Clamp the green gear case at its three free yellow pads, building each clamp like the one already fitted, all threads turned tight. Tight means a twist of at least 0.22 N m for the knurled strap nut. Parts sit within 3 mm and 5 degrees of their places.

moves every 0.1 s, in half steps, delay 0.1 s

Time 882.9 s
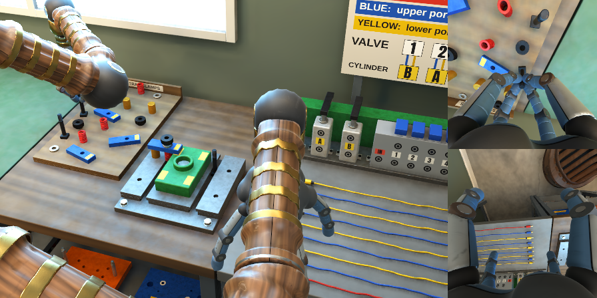C538 R517685414500600500466500594195t500390679i609500679m500609679r391500679e493624312 L382717602500600500427500432008t500513680i514500680m500485680r486500680e427654509

Lt500478484i468501476m500531476r532500475
Lt500476483i466501474m500533474r534500473
Lt500477484r534500475
Lm500532476r533500475
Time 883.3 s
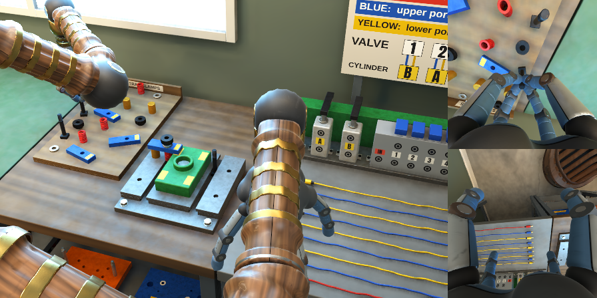C538 R517685414500600500466500594195t500390679i609500679m500609679r391500679e493624312 L382718602500600500427500432005t500511678i512499678m500487678r488500678e427654509

hold
L498496499r533499475
L499482496
L502466491
L513446472
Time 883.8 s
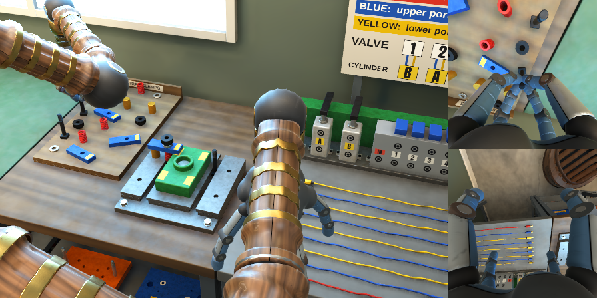C538 R517685414500600500466500594195t500390679i609500679m500609679r391500679e493624312 L382716602500600500427500432005t500511678i512499678m500487678r488500678e427654509

L526434450500502500500e547472465
L538446426501506502500e566458443
L548470407498506501500e575454422
L549490398498506501500e560470405
